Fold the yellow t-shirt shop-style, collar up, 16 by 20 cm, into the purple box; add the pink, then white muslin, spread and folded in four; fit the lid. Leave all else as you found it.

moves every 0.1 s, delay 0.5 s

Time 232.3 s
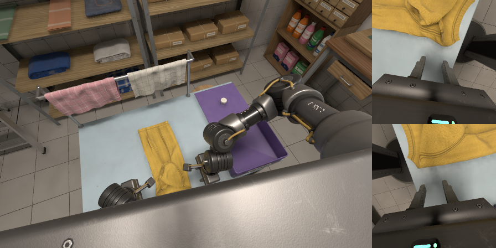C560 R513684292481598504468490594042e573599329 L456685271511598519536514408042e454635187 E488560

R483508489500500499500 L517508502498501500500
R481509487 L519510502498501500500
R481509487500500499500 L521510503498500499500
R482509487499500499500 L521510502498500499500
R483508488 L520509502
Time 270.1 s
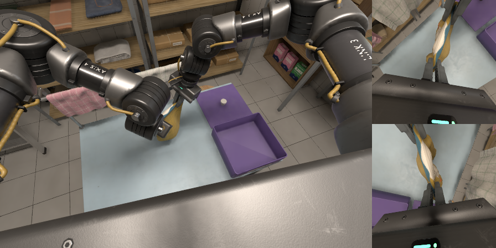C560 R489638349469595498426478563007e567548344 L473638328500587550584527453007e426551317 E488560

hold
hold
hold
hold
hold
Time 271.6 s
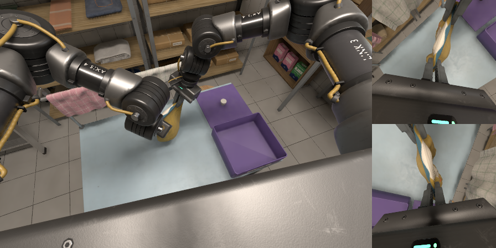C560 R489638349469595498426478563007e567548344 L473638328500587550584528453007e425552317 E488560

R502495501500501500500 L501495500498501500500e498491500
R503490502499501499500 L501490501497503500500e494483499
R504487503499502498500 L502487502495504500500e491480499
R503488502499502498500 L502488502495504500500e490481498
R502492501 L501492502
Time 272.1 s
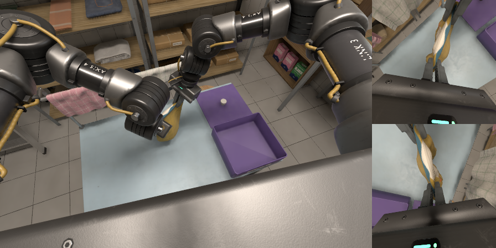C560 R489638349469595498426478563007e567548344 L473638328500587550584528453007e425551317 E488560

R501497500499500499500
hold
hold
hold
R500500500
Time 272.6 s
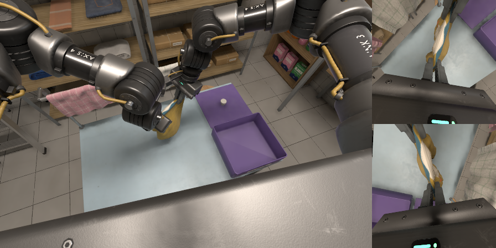C560 R491633350471596497427480566007e567545344 L474633330502590544581524446007e422543317 E488560

hold
hold
B500500498
B500500490
B500500478
L501499500 B500500464
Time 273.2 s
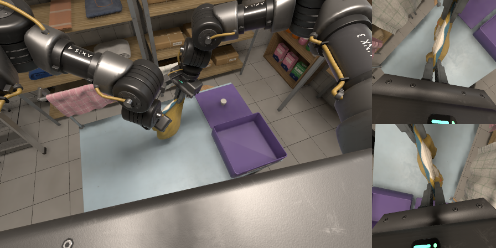C560 R491633350472596496427481566007e567544344 L474633330502590544581524446007e422543317 E488560

R503500500 L503499500 B500500451
B500500441
R503499500 B500500433
R502499500 B500500427
L500500499 B500500423
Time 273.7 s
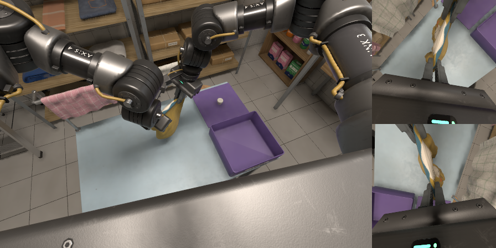C560 R491633350472596496427481566007e568544344 L474633330503590544581524446007e423543317 E488560

B500500422
B500500424
B500500428
B500500433
B500500442
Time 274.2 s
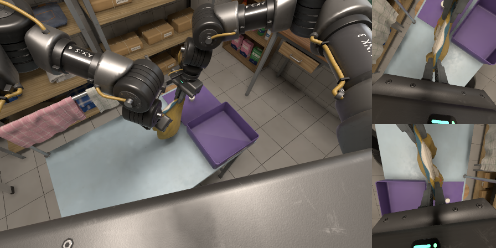C560 R491633350472596496427481566007e568544344 L474633330502590544581524447007e423543317 E488560

B500500452
B500500464
R498500500 L498499499 B500500477
B500500490
R497500500 L497500499
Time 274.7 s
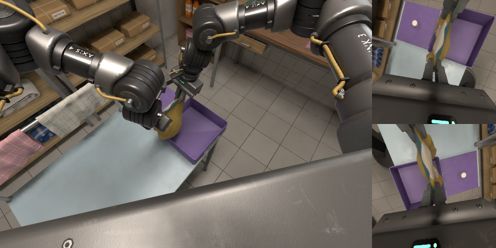C560 R491633350472596496427481566007e567544344 L474633330502590544581524447007e422543317 E488560

hold
hold
hold
hold
hold
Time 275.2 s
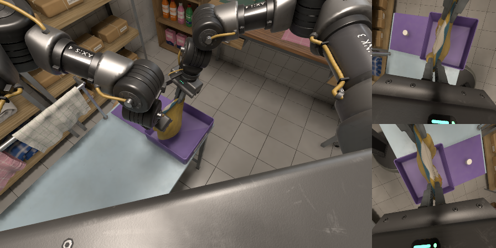C560 R491633350472596496427481566007e567545344 L474633330502590544581525447007e422543317 E488560

hold
hold
hold
hold
hold
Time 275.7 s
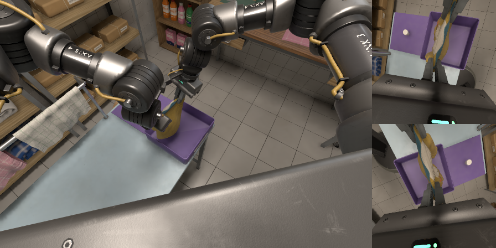C560 R490633350472596496427481566007e567545344 L474633330502590544581524447007e422543317 E488560

hold
hold
hold
R499499504 L499499504e499497500
R498499509500499500500 L498499509499499500500e497492499
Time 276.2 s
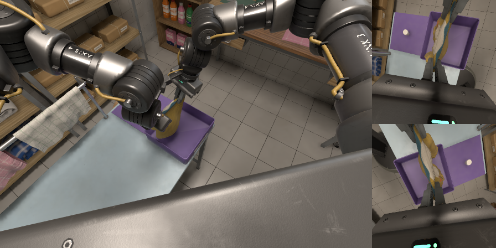C560 R491633350472596496427481566007e567545344 L474633330502590544581524447007e422543317 E488560

R497499515501498500500 L498499515e494487498
R497500519 L497499517498499499500e492492498
R496498521501499500500 L497497520e489496498
R496499521501498500500 L496499520498499499500e487501498
R495499521 L496500520498499499500e488502498
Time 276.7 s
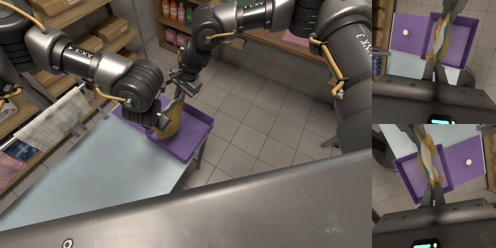C560 R490633352472596496427481565007e566545344 L474633331502590544581524447007e422543317 E488560

R494499521502498500500 L496500520498499499500e489502498
R493504518 L495504517497499499500
R493509514501499500500 L494509514497499500500e494512500
R494515510501499500500 L495514509497499501500e498517501
R495518507501499499500 L496518506497499502500e502516501
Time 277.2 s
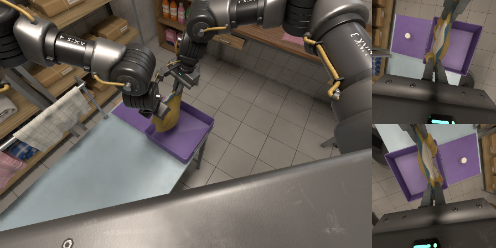C560 R488633362472596496424480562007e562544344 L472633341502591541582521448007e417540316 E488560

R497521505 L497520504498499502500
R496520505501500500500 L497520504498499502500
R495520505501500500500 L494520504498500502500
R492518505 L492519505498500502500
R489517506501500499500 L490517506498500501500
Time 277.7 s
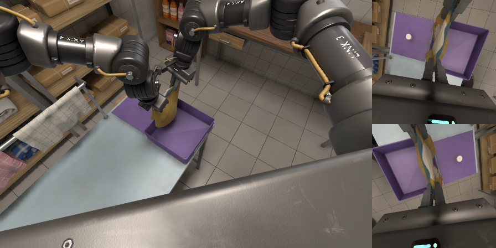C560 R485638369473596498423480560007e555547344 L470638348501593536583519448007e415546316 E488560

R488517507 L489517507498500501500
R489517507 L488516507498500502500
R492518506501500500500 L491517505498500502500
R498518502502500500500 L498518501498500502500
R505517497 L505518497498500502500e511511501
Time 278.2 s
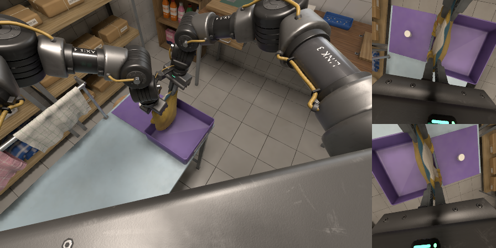C560 R482648372474596498422480560007e548554343 L467648350498594533583520448007e416553316 E488560

R511515493 L511515493498500502500e516509502
R515513491 L514512491498500501500e518508502
R515511489501500500500 L516511489498500501500
R515510489 L515511489
R515511489500500499500 L515512489499500501500
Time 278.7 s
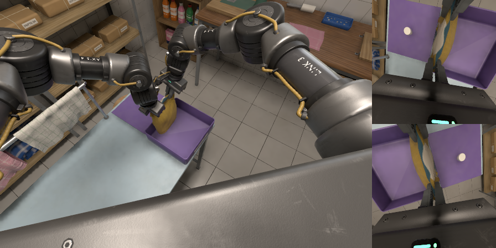C560 R479657373474597500422479559007e543561342 L464657352495596529582521447007e418559316 E488560

R515512490 L515512490
R515513490500500499500 L514512490499501500500
R514514490 L514513490
R514513491 L514513490499500500500
R514513490499500499500 L515514490498500499500
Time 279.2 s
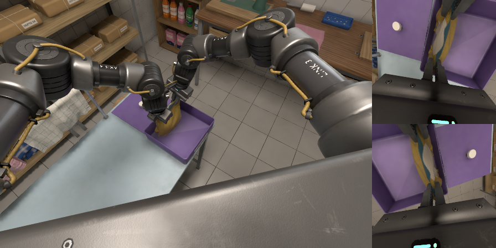C560 R486663369475597501422479559007e551564343 L471663347493596527582521447007e426563316 E488560

R514514490e509505499 L514514490
R514514490499500499500 L513514490
R514514491499500499500 L514514490499500499500
R514514491499500499500 L514514491
R514515491499500498500 L514514491498501499500
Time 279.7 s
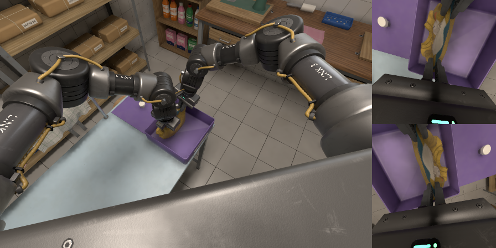C560 R494669364476597501422480559007e558568342 L479670342493597525582520446007e433569315 E488560

R514515491499500498500 L513514491498501499500
R513515491499500498500 L513515491498501498500
R513515491498500498500 L513516491498500498500e511510496
R512515491498499497500 L513516491498500498500e510511495
R512515492498499497500 L512515491498501498500e506514494
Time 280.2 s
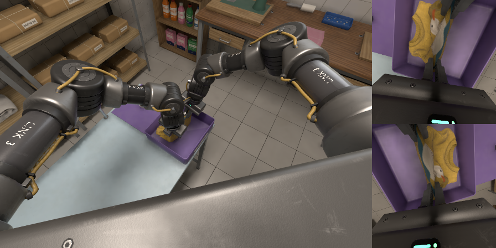C560 R501677359478598499421483559007e562571342 L486677337495597523582517445007e439576314 E488560

R510512493 L510512492498501498500
R507508495499500498500 L506508496498500498500
R503504497 L503504498
L501501499
R500500500
